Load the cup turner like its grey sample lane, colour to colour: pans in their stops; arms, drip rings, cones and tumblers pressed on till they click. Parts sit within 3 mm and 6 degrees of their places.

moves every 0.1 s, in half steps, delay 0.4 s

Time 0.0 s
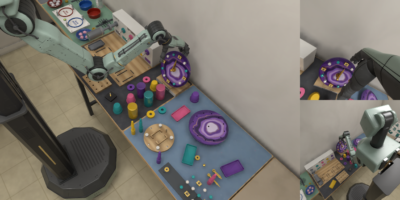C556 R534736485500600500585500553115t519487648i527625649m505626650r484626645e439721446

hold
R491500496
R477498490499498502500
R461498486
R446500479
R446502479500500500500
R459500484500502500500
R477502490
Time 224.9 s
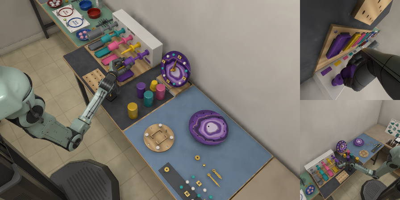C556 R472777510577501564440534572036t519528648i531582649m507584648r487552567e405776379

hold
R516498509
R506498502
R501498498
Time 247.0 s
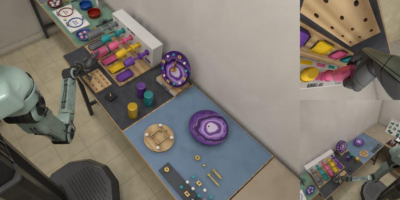C556 R420777526556482581470586540046t519524649i532589650m507589650r487552568e395775385

hold
hold
hold
R506500505499502502500
R513498512496504505500
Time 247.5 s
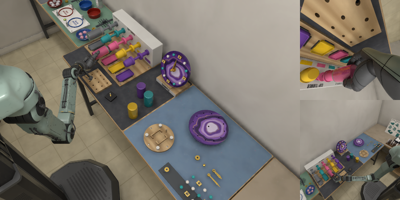C556 R420777526556482581470586540046t519524649i532589650m507589650r487552568e395775386

R521498518
R528500523
R538500529
R545500534
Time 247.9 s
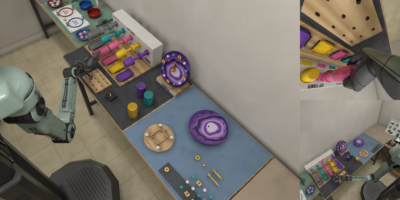C556 R421777527557483580469586540046t519524649i532589650m507589650r487552568e395775386

R540500533
R531500526
R523498520
R525496524
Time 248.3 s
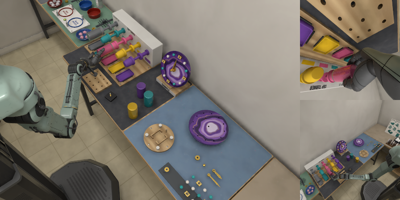C556 R430777534558484580469586540046t519524649i532589650m507589650r487552568e397772394

R525496524
R524496521
hold
hold
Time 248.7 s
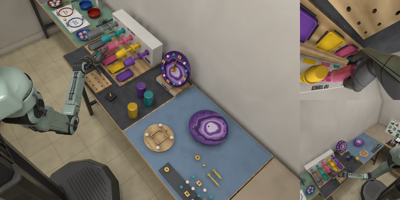C556 R433777536558484580468586539046t518523649i531588650m507588649r487552568e398771397

R513496510
R503498502
R500498500
R498498496
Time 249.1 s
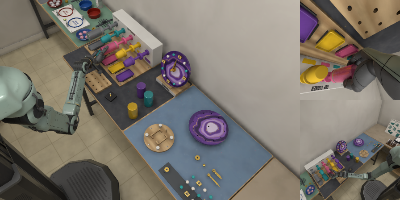C556 R433777537557485581468586539046t517523648i531588650m506587649r487552568e398771397

R498498496
hold
R497498498
hold
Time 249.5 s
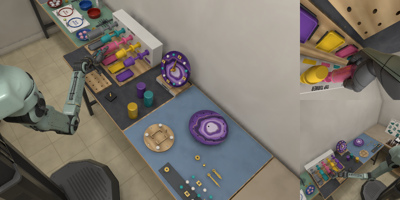C556 R433777536558485580468586539046t518523649i532588650m507588649r487552568e398772396

Rt504541488i497479495m500481494
Rt501514498i499493499m500493499
Rt500499500i500501500m499500500
R498498496m500501500
Ri500501500
Rt500500499m500500499
Rt500498500i500502500m500502500
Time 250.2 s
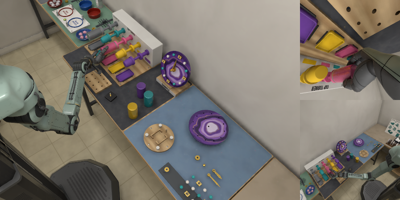C556 R432777536558485580468586539048t519521649i532589650m506588650r487552568e398771396

Rt500494500i499506500m501506500r500498503
Rt501492500i499510499m501511500r500499506
Rt501492500i499510500m501511500r500499506
Rt501496500i499505500m501506500r500499507
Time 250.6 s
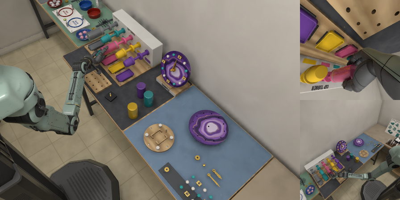C556 R432777536558485580469586539052t518520648i532591650m506591650r487552568e398772396

Ri499500500m501501500r500498505
R500500497i500498500m501498500r500498505
R488502489t500501500m500498500
R474502481499500502500
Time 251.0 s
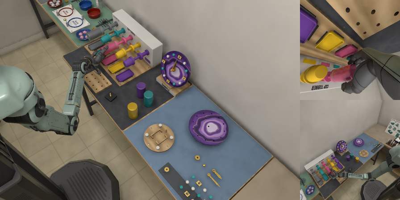C556 R432777536558484580469586539072t519511649i531602650m508602650r487550575e398772396

R464500471
R466498462499502504500
R482498451500510513500
R502492447502518524500
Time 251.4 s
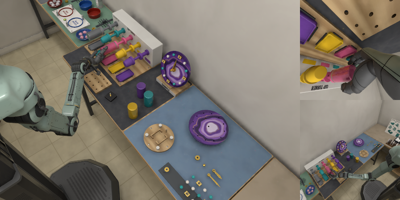C556 R429777533558485580468586539069t520512649i531600650m508601650r487548580e397772394

R521488441503524532500
R534486438504528538500
R543486440503530540500
R547486440502532541500
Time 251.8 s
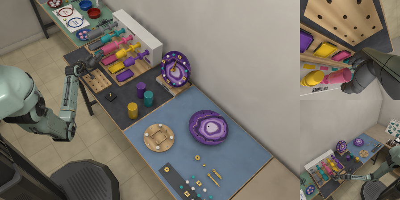C556 R425776523564491576462583542069t520512649i531600650m508600650r487548580e395775386

R549484442504534541500
R549484444506534539500
R550484447506534539500
R551484448506534539500
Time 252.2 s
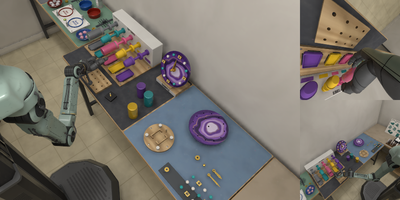C556 R434774509579511560450568553069t520512649i531600650m508600650r487548580e396776382

R552486451507536540500
R553486452507536540500
R554486455506534539500
R554488455507534538500
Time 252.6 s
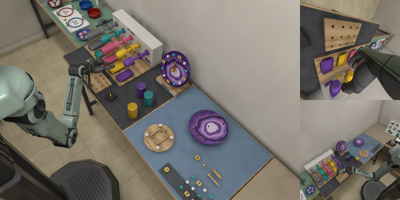C556 R445772496585534541447550569069t520512649i531600650m508600650r487548580e399776381

R555490456507536538500
R557490460507536538500
R560492463507534538500
R564492461505534536500
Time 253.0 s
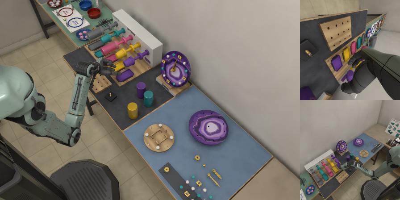C556 R456770484578558522455530584069t520512649i531600650m508600650r487548580e403775384

R567492460505536536500
R567492460508536536500
R570494460508536536500
R571496458508534536500
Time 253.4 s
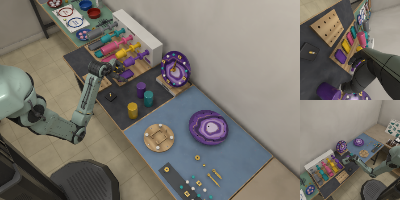C556 R469769475562578507472514595069t520512649i531600650m508600650r487548580e411773388

R572496457508534536500
R571498455506534535500
R569500454506534535500
R566502455508532533500
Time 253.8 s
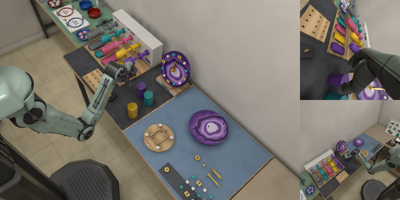C556 R483769465538593499497503600069t520512649i531600650m508600650r487548580e423770390

R554508461507526528500
R540514470504518521500
R520520483503510510500
R506522495500504503500
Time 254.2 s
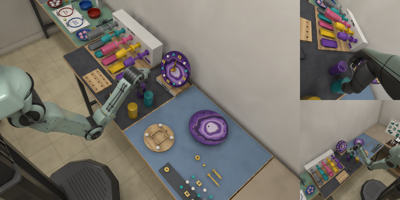C556 R498769455510599498522500598069t520512649i531600650m508600650r487548580e435766388

R500514500
hold
hold
hold
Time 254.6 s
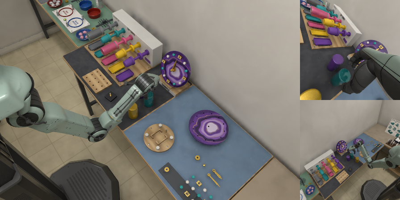C556 R503773451500600500531500595069t520512649i531600650m508600650r487548580e437765386

hold
R499514502
R498530503
R499542502
R500548500
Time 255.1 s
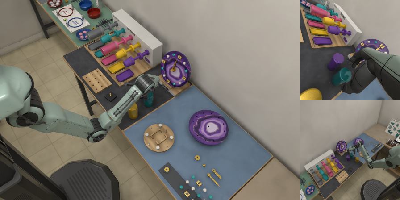C556 R503773451500600500531500595069t520512649i531600650m508600650r487548580e437765386

R498542499
R500528500501502498500
R500514500
hold
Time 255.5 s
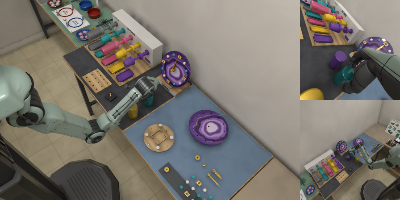C556 R502782451500600500531500595069t520512649i531600650m508600650r487548580e433767384

hold
R500500500
Rt500502500i500498500m500498500
Rt500505500i500495500m500495500
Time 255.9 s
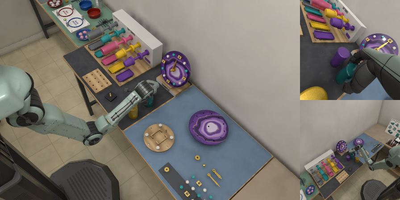C556 R502786451501600500531500595069t520512649i531600650m508600650r487548580e431768383

Rt500508500i500492500m500492500
Rt500510500i500490500m500490500
Rt500511500i500489500m500489500
Rt500510500i500489500m500493500
Rt500507499i499496499m500497499
Rt502528494i498488497m500488496r500501497
Rt505546484i497479494m499479492r500500496
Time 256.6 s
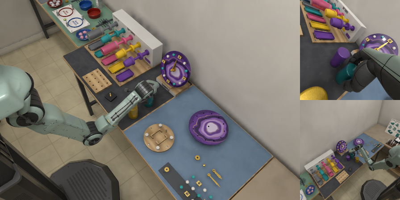C556 R502786451501600500531500595051t520521649i531591650m508591650r487548580e431769383

Rt506550481i497475493m499476491
R500496500t506552480i497472492m499473490r500500497
R500482500i497471492r500500497
R499464502r500500497
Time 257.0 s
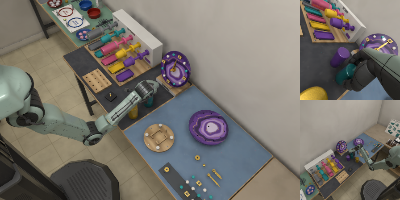C556 R502786451501600500531500595047t519523649i531588650m508589650r487549577e431769383

R500442503499500494500r500501497
R502422507496498489500r500501497
R503404520491492478500
R499394532487488470500r500501497
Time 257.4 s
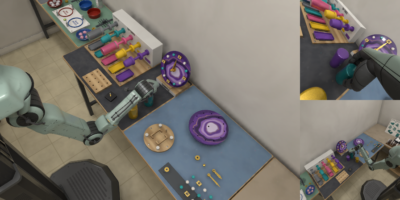C556 R502782451501600500531500595046t520524649i531588650m507589650r487548573e433768383

R491396546485484464500
R480402557484480458500
R467412568482476457500r500502498
R457422575484474458500
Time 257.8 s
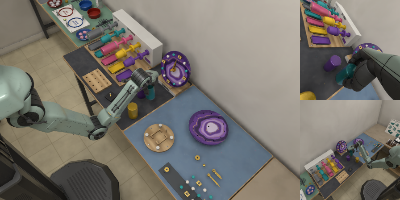C556 R503765454513599496528500596046t520523649i531588650m507589650r487549570e437765388

R447434580487474460500
R442444581488474463500
R435456581488472466500
R426464582488472469500
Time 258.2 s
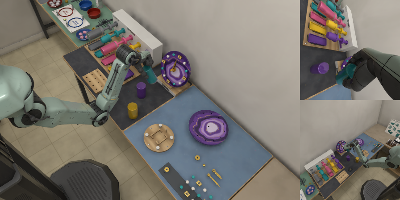C556 R498742469548587489510507599046t520523649i531588650m507589650r487552567e437756407

R420474580490472470500
R417482578490472470500
R414492575489472472500
R411500573490472473500
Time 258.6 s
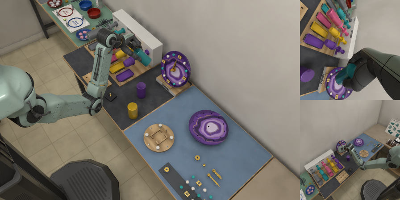C556 R485731488571570493493516598046t520523649i531588650m507589650r487552567e427753420

R409508569492472474500
R408516566491474476500
R406524562491474476500
R405532557492474474500
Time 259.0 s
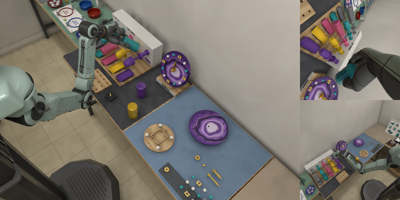C556 R466728505585552505477528593046t520524649i531588650m507589650r487552567e413753425

R406540552492474474500
R407546548491474476500
R407554541492474477500
R411560536492474477500
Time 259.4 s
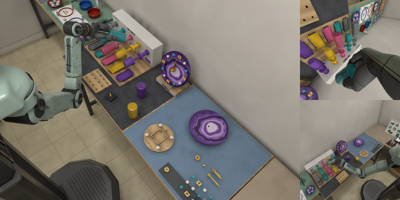C556 R446732520591536519467540585046t520524649i531588650m507589650r487552567e400755425

R414568531492474477500
R417574528494474478500
R422582521494474478500
R430588517494474478500
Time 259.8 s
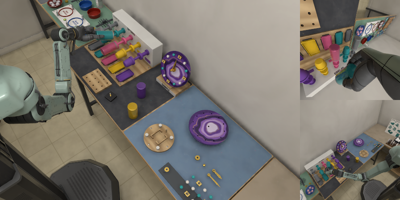C556 R425743531592520535460553575046t520524649i531588650m507589650r487552567e390759420

R445592514494476481500
R462586514495478484500
R485568516496482489500
R507548518498488493500
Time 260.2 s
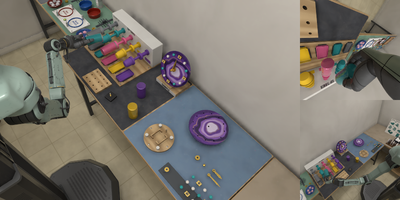C556 R409758536587508549457563565046t520524649i531588650m507589650r487552567e386762414

R522524521498494496500
R524508521
R518500513
hold
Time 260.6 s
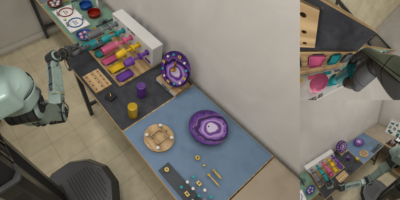C556 R403776541579500561456570556046t520524649i531588650m507589650r487552567e385766409

hold
hold
hold
R511498506500498500500
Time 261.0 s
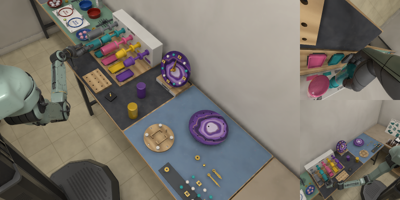C556 R406777544578500562456571555046t520524649i531588650m507589650r487552567e386765411

R522496511
R528496516
R530498523
R537500530
R545500534
